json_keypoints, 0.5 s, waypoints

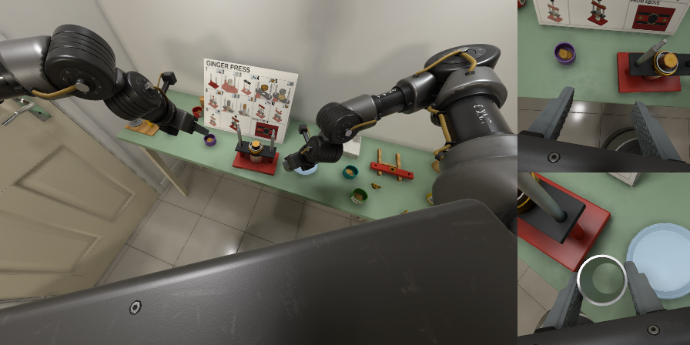R 469 -221 102, 47 14 -87, 28 -96 0, 46. L 558 93 257, 40 -34 -85, -64 -77 0, 66. Base. Camera 118 -16 650, 51 -11 -85, -21 -98 0
{"right": {"points": [412.4, -238.4, 206.2, 459.9, -189.7, 102.1, 478.6, -252.5, 101.9]}, "left": {"points": [509.3, 134.1, 358.9, 530.2, 60.8, 256.9, 585.2, 126.2, 257.0]}, "base": [0.0, 0.0, 0.000]}

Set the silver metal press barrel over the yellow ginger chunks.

{"right": {"points": [421.3, -122.7, 256.1, 480.2, -93.9, 151.9, 481.6, -148.7, 152.0]}, "left": {"points": [507.7, 135.5, 359.5, 528.6, 62.1, 257.5, 583.7, 127.5, 257.5]}, "base": [0.1, 0.0, 0.000]}
